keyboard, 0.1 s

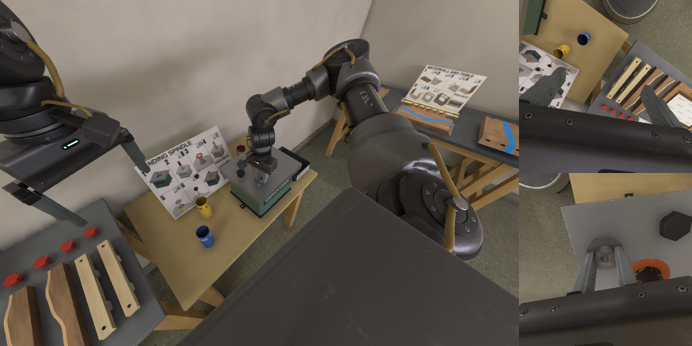R 7 539 450, 1 100 0, -80 1 60, 27. L -249 240 174, 0 100 0, -43 0 -91, 110. Base. Camera 783, 0 75 66, 100 0 0

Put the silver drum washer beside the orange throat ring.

R> f7 x12
